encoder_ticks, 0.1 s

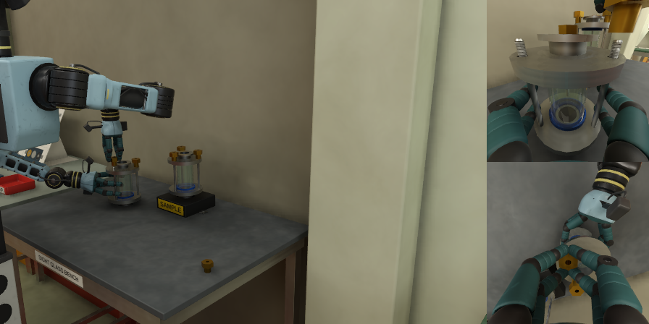R joints 77 17 -87 95 -103 90 -160, 432 1 190, 0 0 -100, 55 84 0, 0, tips 19 -5 131, 19 7 131, -19 7 131, -19 -5 131. L joints 18 39 -66 89 -142 -16 -92, 469 22 74, 62 -76 -17, -78 -63 0, 84, tips 19 50 132, 19 -51 132, -19 -51 132, -19 50 132. Torso joints 841. Base. Camera -738 -1191 617, 84 48 -27, 50 -87 0
2921,2244,1056,3125,877,3067,229,0,19,-5,131,19,7,131,-19,7,131,-19,-5,131,2253,2487,1294,3063,428,1871,999,84,19,50,132,19,-51,132,-19,-51,132,-19,50,132,841,0,0,2048

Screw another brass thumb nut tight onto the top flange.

2915,2243,1051,3121,870,3059,228,0,18,2,127,20,-5,124,-18,-5,125,-18,8,124,2256,2490,1291,3064,428,1871,1002,69,19,28,132,19,-21,131,-19,-21,131,-19,24,131,841,0,0,2048
